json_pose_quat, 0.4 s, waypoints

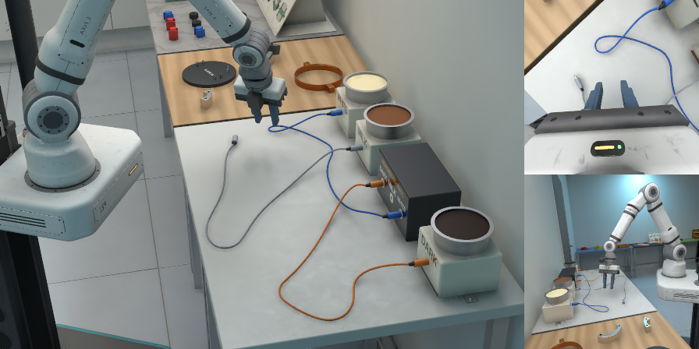R 434 308 86, 3 32 -95, 100 -9 0, 33. Base. Camera 991 -1408 1074, -27 80 -54, 95 30 -3
{"arm": {"position": [0.434, 0.308, 0.086], "rotation": [0.109, -0.728, -0.665, -0.122], "gripper": 0.033}, "base": [0.000, 0.000, 0.000]}

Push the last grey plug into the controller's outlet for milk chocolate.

{"arm": {"position": [0.356, 0.315, 0.064], "rotation": [0.129, -0.618, -0.769, -0.103]}}
